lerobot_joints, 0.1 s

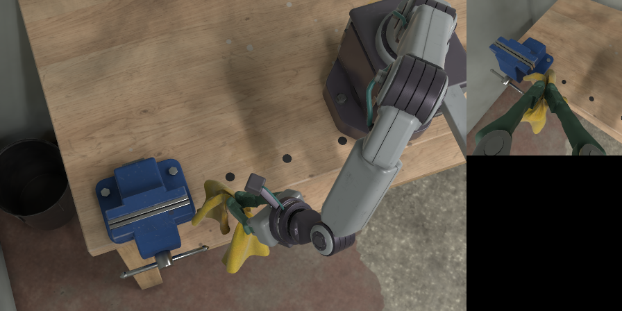R joints -45 45 108 124 -54 161, 377 168 184, 39 -56 -73, -91 -38 -19, 2. Camera 521 419 1207, -15 -31 -94, -94 33 4
{"j1.pos": -44.8, "j2.pos": 44.5, "j3.pos": 107.8, "j4.pos": 123.5, "j5.pos": -53.8, "j6.pos": 161.3, "grip.pos": 2}

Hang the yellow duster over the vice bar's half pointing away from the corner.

{"j1.pos": -43.2, "j2.pos": 46.4, "j3.pos": 100.3, "j4.pos": 133.6, "j5.pos": -59.1, "j6.pos": 163.0, "grip.pos": 0}
